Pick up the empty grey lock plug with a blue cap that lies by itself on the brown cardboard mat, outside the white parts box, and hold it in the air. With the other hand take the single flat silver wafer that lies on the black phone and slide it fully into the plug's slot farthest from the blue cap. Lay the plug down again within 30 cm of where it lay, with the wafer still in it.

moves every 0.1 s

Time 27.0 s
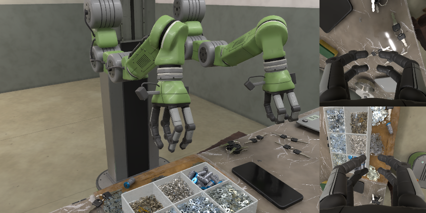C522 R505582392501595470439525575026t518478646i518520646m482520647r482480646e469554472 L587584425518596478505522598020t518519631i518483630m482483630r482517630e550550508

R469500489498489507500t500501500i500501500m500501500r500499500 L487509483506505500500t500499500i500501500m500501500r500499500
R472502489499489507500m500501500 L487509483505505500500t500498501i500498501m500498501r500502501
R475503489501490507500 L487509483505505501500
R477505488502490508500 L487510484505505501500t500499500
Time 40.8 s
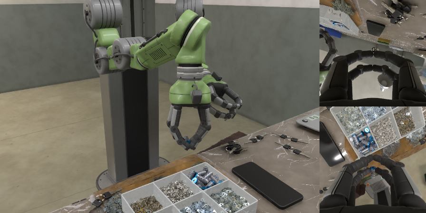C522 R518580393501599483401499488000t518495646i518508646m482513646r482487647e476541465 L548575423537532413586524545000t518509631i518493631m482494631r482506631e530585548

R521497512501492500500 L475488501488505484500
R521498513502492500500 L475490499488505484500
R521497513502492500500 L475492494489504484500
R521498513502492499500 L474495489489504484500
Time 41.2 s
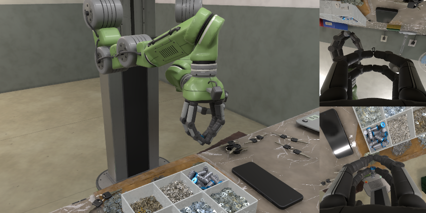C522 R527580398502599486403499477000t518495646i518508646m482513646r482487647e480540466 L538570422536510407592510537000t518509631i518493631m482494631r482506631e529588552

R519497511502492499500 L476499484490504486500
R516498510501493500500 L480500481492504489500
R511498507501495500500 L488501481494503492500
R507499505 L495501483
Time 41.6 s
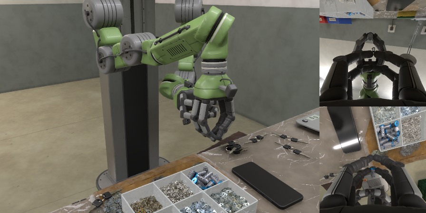C522 R533579401504599488405500469000t518495646i518508646m482512646r482487647e483538466 L531570414532495405595500532000t518509631i518493631m482494631r482506631e527590547

R503499503500499499500t500503499i500496499 L501502486499501498500
L503501489
Ri500496498 L503501493500500500500
L502499496
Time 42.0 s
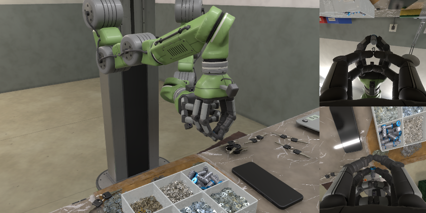C522 R534579402505599488405500468000t518495647i518508646m482512646r482487647e484538466 L531570409532494405595499532000t518509631i518493631m482494631r482506631e527590543

hold
hold
Rt500502499 L500499501
hold
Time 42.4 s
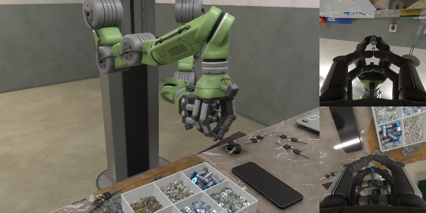C522 R534579402505599488405501468000t518495647i518508646m482512646r482487647e483539466 L532571409532494405595499532000t518509631i518493631m482494631r482506631e527590543

hold
hold
hold
L500499500
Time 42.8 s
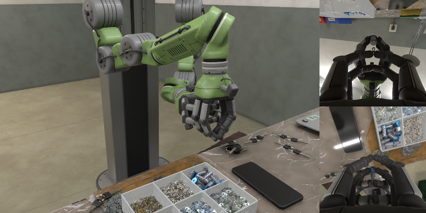C522 R534579402505599488405501468000t518495647i518508646m482512646r482487647e483539466 L532571409532494405595499532000t518509631i518493631m482494631r482506631e527590543

hold
hold
hold
Rm500495498r500505498
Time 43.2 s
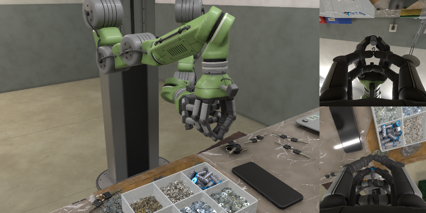C522 R534579402505599488405501468000t518495647i518508646m482512646r482487647e483539466 L532571409532494405595499532000t518509631i518493631m482494631r482506631e527590542

hold
hold
hold
hold
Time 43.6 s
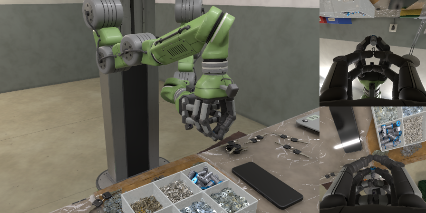C522 R534579402505599488405501468000t518495647i518508646m482512646r482487647e483539466 L532571409532494405595499532000t518509631i518493631m482494631r482506631e527590542

hold
hold
hold
hold
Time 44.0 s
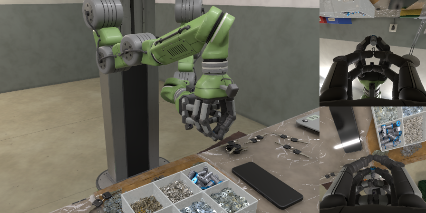C522 R534579402505599488405501468000t518495647i518508646m482512646r482487647e483539466 L532571409532494405595499532000t518509631i518493631m482494631r482506631e527590542

L499500501
L499501501500499499500
hold
L499501501
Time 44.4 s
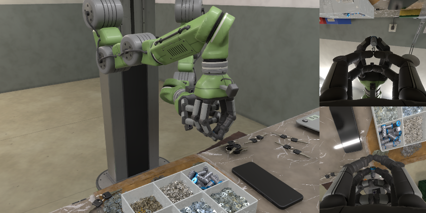C522 R534579402505599488405501468000t518495647i518508646m482512646r482487647e483539466 L531571409532494406595499533000t518509631i518493631m482494631r482506631e526590542

L499501502499499500500
hold
L500500501500500499500
hold
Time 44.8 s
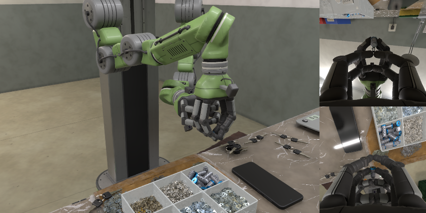C522 R534579402505599488405501468000t518495647i518508646m482512646r482487647e483538466 L531572409533493406594498533000t518509631i518493631m482494631r482506631e526590542

hold
Rt500502498
hold
hold
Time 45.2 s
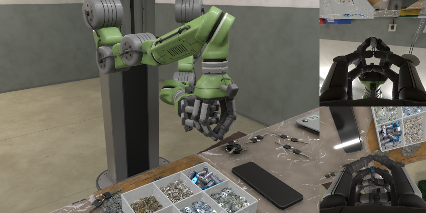C522 R534579402505599488405501468000t518495646i518508646m482512646r482487647e483539466 L531572409533493406594498533000t518509631i518493631m482494631r482506631e526590542

hold
hold
L499500502
L499501502
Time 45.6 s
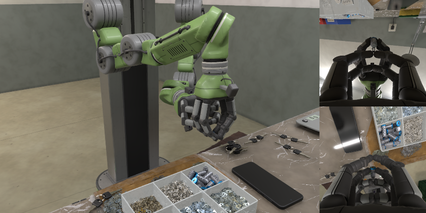C522 R534579402505599488405501468000t518495646i518508646m482512646r482487647e483539466 L531572409533493406594498533000t518509631i518493631m482494631r482506631e526590542

L500501501
hold
L500500500
hold
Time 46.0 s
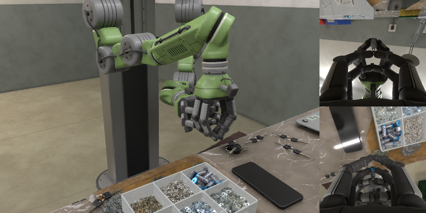C522 R534579402505599488405501468000t518495646i518508646m482512646r482487647e483539466 L531572409533493406594498533000t518509631i518493631m482494631r482506631e526590542

L500500501
L500500502
hold
hold
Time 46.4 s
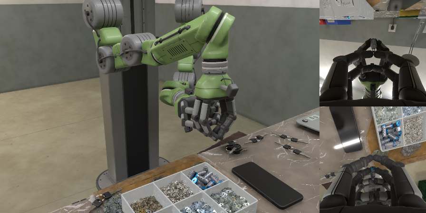C522 R534579402505599488405501468000t518495646i518508646m482512646r482487647e483539466 L531573409533493406594498533000t518509631i518493631m482494631r482506631e526590543

hold
hold
hold
hold
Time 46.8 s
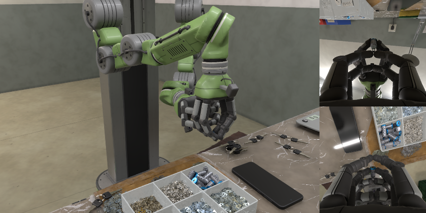C522 R534579402505599488405501468000t518495646i518508646m482512646r482487647e483539466 L531573409533493406594498533000t518509631i518493631m482494631r482506631e526590543

L500500501
L500501501
L500502501
hold
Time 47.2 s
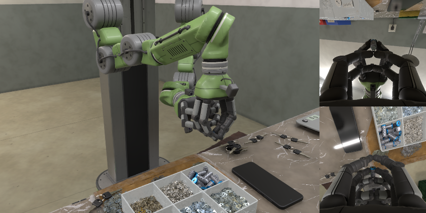C522 R534579402505599488405501468000t518495646i518508646m482512646r482487647e483539466 L531573409533493406594498533000t518509631i518493631m482494631r482506631e526590543

hold
hold
hold
hold
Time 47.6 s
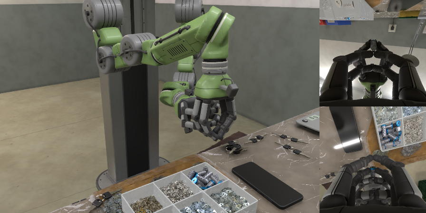C522 R534579402505599488405501468000t518495646i518508646m482512646r482487647e483539466 L531573409533493406594498533000t518509631i518493631m482494631r482506631e526590543

Lt500499499i500502499m500502499r500498499
Lt500499500i500501500m500501500r500499500
Lt500501500i500499500m500499500r500501500
Lt500502500i500498500m500498500r500502500
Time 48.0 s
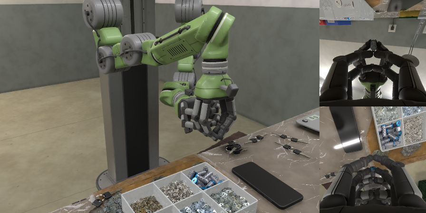C522 R534579402505599488405501468000t518495646i518508646m482512646r482487647e483539466 L531573409533493406594498533001t518509631i518493631m482493631r482507631e526590543

Lt500503500i500497500m500497500r500503500
Lt500504500i500494500m500494500r500506500
hold
hold
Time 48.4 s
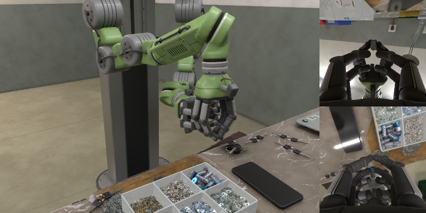C522 R534579402505599488405501468000t518495646i518508646m482512646r482487647e483539466 L531573409533493406594498533010t518514631i518487631m482487631r482513631e526590543

hold
hold
hold
hold
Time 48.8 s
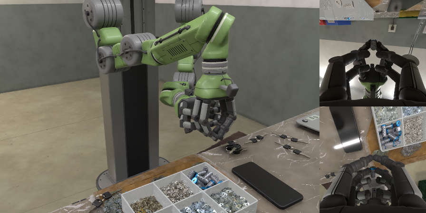C522 R534579402505599488405501468000t518495646i518508646m482512646r482487647e483539466 L531573409533493406594498533011t518514631i518487631m482487631r482513631e526590543

hold
hold
hold
hold
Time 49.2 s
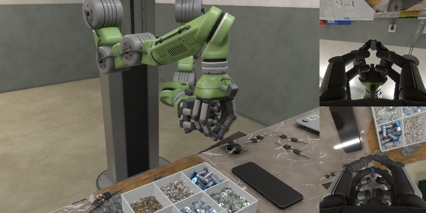C522 R534579402505599488405501468000t518495646i518508646m482512646r482487647e483539466 L531573409533493406594498533011t518514631i518487631m482487631r482513631e526590543

hold
hold
hold
hold
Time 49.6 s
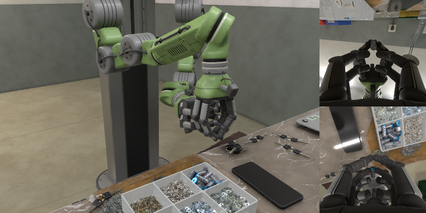C522 R534579402505599488405501468000t518495646i518508646m482512646r482487647e483539466 L531573409533493406594498533011t518514631i518487631m482487631r482513631e526590543

hold
hold
hold
hold
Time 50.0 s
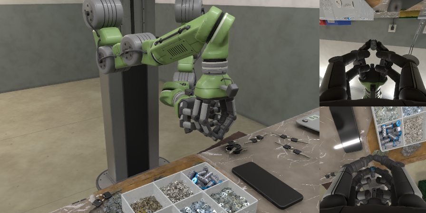C522 R534579402505599488405501468000t518495646i518508646m482512646r482487647e483539466 L531573409533493406594498533011t518514631i518487631m482487631r482513631e526590543

hold
hold
hold
hold
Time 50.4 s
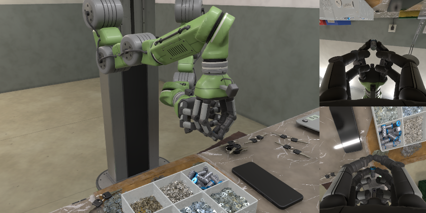C522 R534579402505599488405501468000t518495646i518508646m482512646r482487647e483539466 L531573409533493406594498533011t518514631i518487631m482487631r482513631e526590543

hold
hold
hold
hold
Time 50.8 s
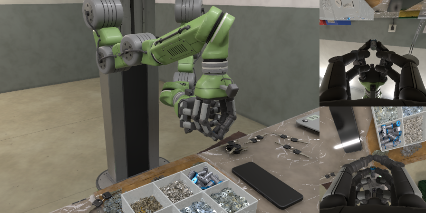C522 R534579402505599488405501468000t518495646i518508646m482512646r482487647e483539466 L531573409533493406594498533011t518514631i518487631m482487631r482513631e526590543

hold
hold
hold
hold
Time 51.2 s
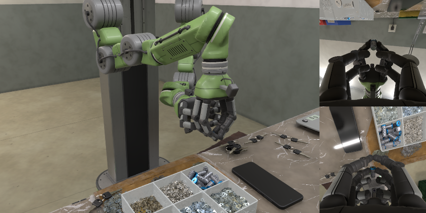C522 R534579402505599488405501468000t518495646i518508646m482512646r482487647e483539466 L531573409533493406594498533011t518514631i518487631m482487631r482513631e526590543

hold
hold
hold
hold
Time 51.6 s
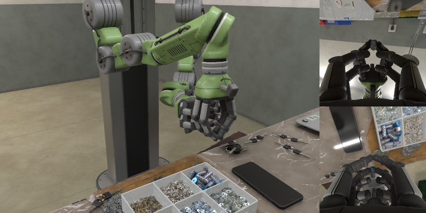C522 R534579402505599488405501468000t518495646i518508646m482512646r482487647e483539466 L531573409533493406594498533011t518514631i518487631m482487631r482513631e526590543

hold
hold
hold
hold
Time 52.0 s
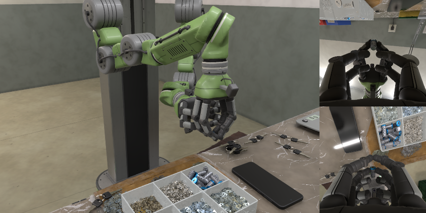C522 R534579402505599488405501468000t518495646i518508646m482512646r482487647e483539466 L531573409533493406594498533011t518514631i518487631m482487631r482513631e526590543

hold
hold
hold
hold
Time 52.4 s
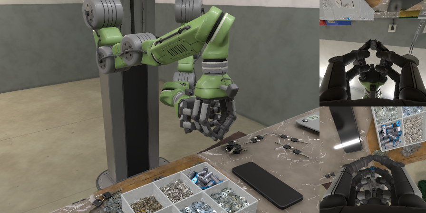C522 R534579402505599488405501468000t518495646i518508646m482512646r482487647e483539466 L531573409533493406594498533011t518514631i518487631m482487631r482513631e526590543

hold
hold
hold
hold
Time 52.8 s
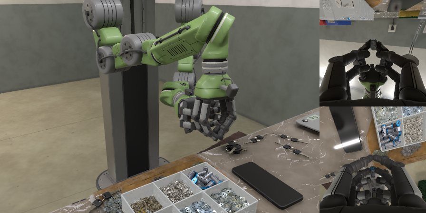C522 R534579402505599488405501468000t518495646i518508646m482512646r482487647e483539466 L531573409533493406594498533011t518514631i518487631m482487631r482513631e526590543

hold
hold
hold
L499499504
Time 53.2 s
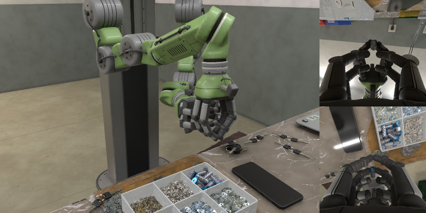C522 R534579402505599488405501468000t518495646i518508646m482512646r482487647e483539466 L531573409533493406594498533011t518514631i518487631m482487631r482513631e526590543

R500499500 L498499506
R500499499 L496497511
R501499499 L495496515
R500499498 L495496519500500501500
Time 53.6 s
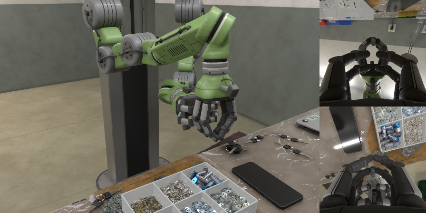C522 R534579401505599488405500468000t518495646i518508646m482512646r482487647e484538466 L530573414533494406594498533011t518514631i518487631m482487631r482513631e527591546

R499499497500501500500 L497494521501500501500
R493501495499503500500 L505494524503500503500
R486503494499506500500 L515494526506499504500
R476505491498510500500 L526495529510499507500
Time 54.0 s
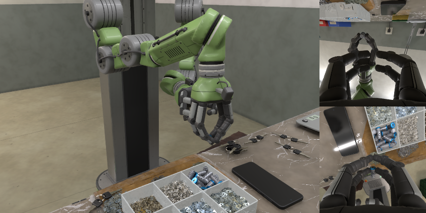C522 R530580398504599487403500474000t518495646i518508646m482512646r482487647e483539465 L534571423533501406594500533011t518514631i518487631m482487631r482513631e529591554

R469505489497513500500 L534494530512500508500
R464508487496515501500 L538493531513500509500
R463508487496516501500 L539493530513499509500
R462508487497516501500 L535495527513500509500
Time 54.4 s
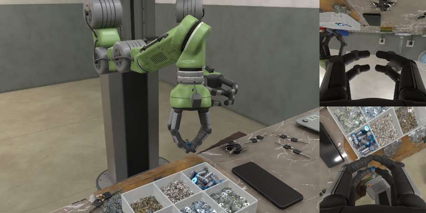C522 R516584393500598481400499495000t518495646i518508646m482512646r482487647e476544466 L549569436532523408594506534011t518514631i518487631m482487631r482513631e531586563

R462508486497516500500 L530496523511500507500
R462508486496516501500 L521496517508500505500
R462508486496517501500 L513498511505499503500
R462508486496517501500 L506499505
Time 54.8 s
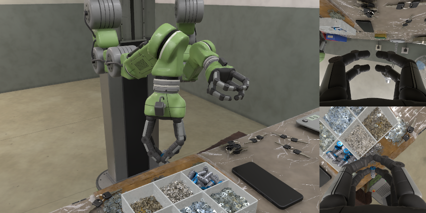C522 R500587387494597477402499519000t518495646i518508646m482512646r482487647e470548467 L557569442530534411593509534011t518514631i518487631m482487631r482513631e530584565

R462508486497516500500 L503499502
R462508487497516500500 L500499501500500500500
R464508487496515501500
R470510490497513501500
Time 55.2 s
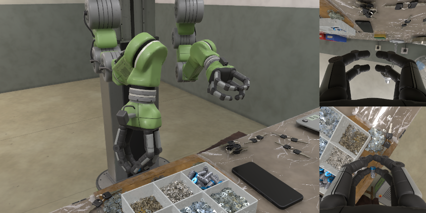C522 R484591381489596474408500540000t518495646i518508646m482512646r482487647e465552466 L558568442530534411593508534011t518514631i518487631m482487631r482513631e530584565

R477512492498510501500
R486513495498506500500e496514498 Le500495500
R493514498499503500500e498513500
R497513501
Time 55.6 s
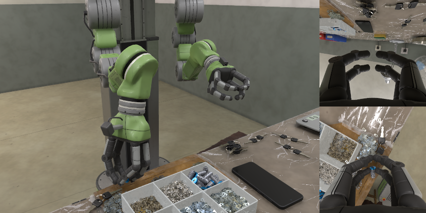C522 R479597379487596474412500547000t518495646i518508646m482512646r482487647e463557466 L558568442530534411593509535011t518514631i518487631m482487631r482513631e530582565

R499511501
R500508501
R501505501
R500502501
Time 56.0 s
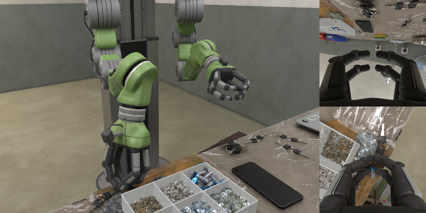C522 R479600379487596474412500547000t518495646i518508646m482512646r482487647e463559466 L558568442530534411593509535011t518514631i518487631m482487631r482513631e530583565

R500501501
hold
hold
R500499501
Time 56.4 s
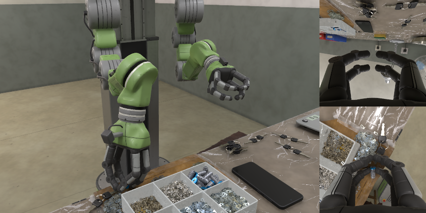C522 R479600379487596474412500547000t518495646i518508646m482512646r482487646e463559466 L558568442530534411593508535011t518514631i518487631m482487631r482513631e530583565

hold
hold
Rt500498500i500500499m500498499r500502499
Rt500491501i500507501m500503500r500497500 L500499501
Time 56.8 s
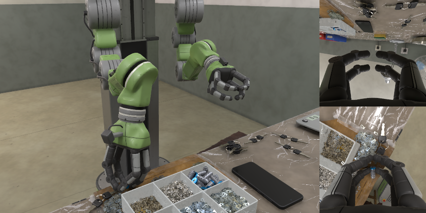C522 R479600379487596474412500547000t518493646i518508646m482513646r482487646e463559466 L558568442530534411593508535011t518514631i518487631m482487631r482513631e530583565

Rt500486501i500513501m500507500r500493500
Rt500488500m500507500r500493500
Rt500493500
Rr500498500
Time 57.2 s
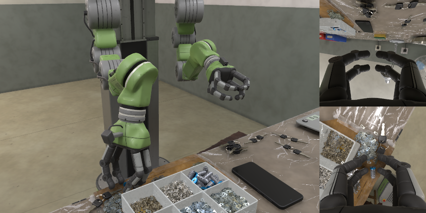C522 R479600379487596474412500547024t518480646i518520647m482520646r482480646e463559466 L558568442530534411593509535011t518514631i518487631m482487631r482513631e530583565

hold
Rt500501500i500499500
Ri500499500
hold
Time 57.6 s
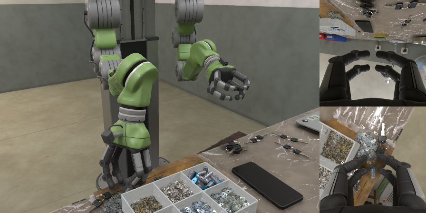C522 R479600379487596474412500547023t518480646i518520647m482520646r482480646e463559466 L558568442530534411593509535011t518514631i518487631m482487631r482513631e530583565

hold
R500497501t500497500i500503500m500503500r500497500
R500494501
R500489501t500497500
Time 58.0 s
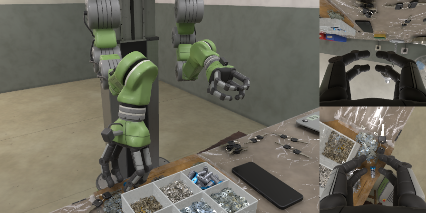C522 R479599379487596474412500547027t518478646i518522647m482522646r482478646e463559466 L558568442530534411593508535011t518514631i518487631m482487631r482513631e530583565

R501484502
R502477505
R503471507
R503469508
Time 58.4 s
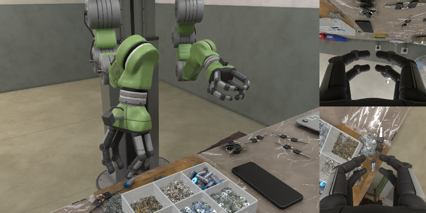C522 R480589381487596474412501547030t518477646i518523647m482523646r482477647e463555466 L558568442530534411593508535011t518514631i518487631m482487631r482513631e530583565

R503470508
R503477507
R502485505
R501493503
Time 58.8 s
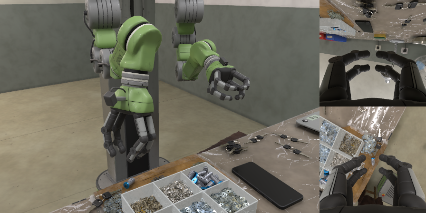C522 R481581383487596474412501547030t518477646i518523647m482523646r482477647e464550467 L558568442530534411593509535011t518514631i518487631m482487631r482513631e530583565

hold
hold
hold
hold
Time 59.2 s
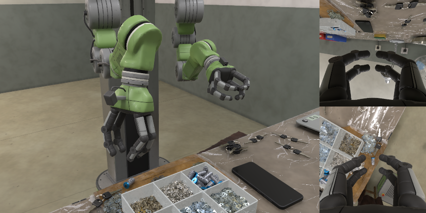C522 R481581383487596474412500547030t518477646i518523647m482523646r482477647e464550467 L558568442530534411593509535011t518514631i518487631m482487631r482513631e530583565

hold
hold
hold
hold
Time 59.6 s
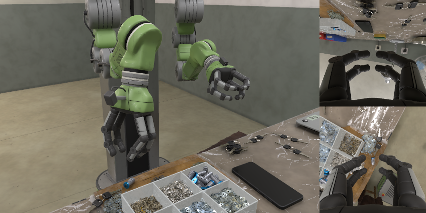C522 R481581383487596474412500547030t518477646i518523647m482523646r482477647e464550467 L558568442530534411593509535011t518514631i518487631m482487631r482513631e530583565

hold
hold
hold
hold
